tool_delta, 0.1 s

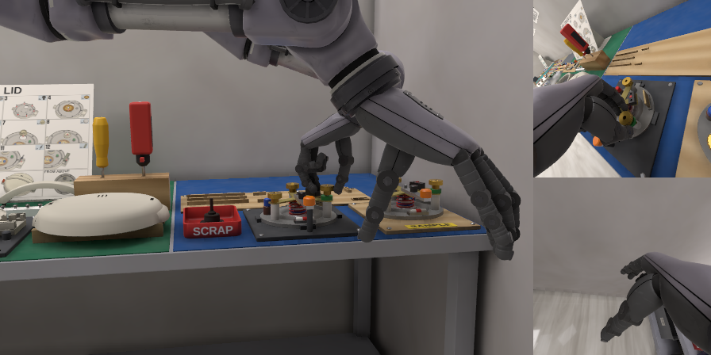R 151 140 492, 0 100 0, 95 0 -30, 96, tips 15 -12 123, 26 105 124, 5 106 125, -16 106 122, -40 102 103. L 106 185 985, 0 100 0, 85 0 -52, 29, tips 15 -25 124, 22 -69 126, 5 -68 125, -11 -40 66, -27 -37 59. Base. Camera 253, 0 17 99, 100 1 0

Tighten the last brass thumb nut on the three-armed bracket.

R500500500 L501500500500500500497t500498500i500503500m500502500r500500500l500500500
